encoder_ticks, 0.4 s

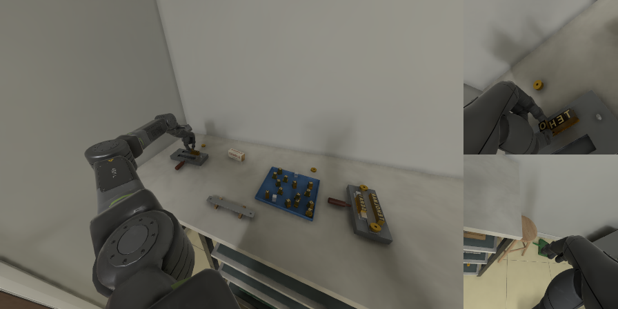R joints 5 80 47 130 -90 102 -147, 319 -387 242, 0 0 -100, 100 0 0, 96, tips 15 -12 123, 21 106 124, 4 106 125, -13 107 122, -28 104 102. L joints 98 100 -97 55 100 -53 -15, 282 816 49, -3 -3 -100, -84 -54 5, 2, tips 16 -34 124, 17 -58 125, 6 -45 63, -10 -43 56, -22 -42 51. Torso joints 244. Base. Head 56 32. Camera 83 75 500, 43 70 -57, 82 -57 -7
2106,2960,2578,3524,1025,3212,377,96,15,-12,123,21,106,124,4,106,125,-13,107,122,-28,104,102,3162,3190,947,2679,3189,1442,1878,2,16,-34,124,17,-58,125,6,-45,63,-10,-43,56,-22,-42,51,244,0,0,2048,2679,2414

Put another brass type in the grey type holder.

2106,2960,2578,3524,1024,3211,376,96,15,-12,123,21,106,124,4,106,125,-13,107,122,-28,104,102,3161,3239,921,2757,3192,1529,1899,0,18,-47,119,19,-43,120,6,-45,63,-10,-43,56,-22,-42,51,244,0,0,2048,2679,2414
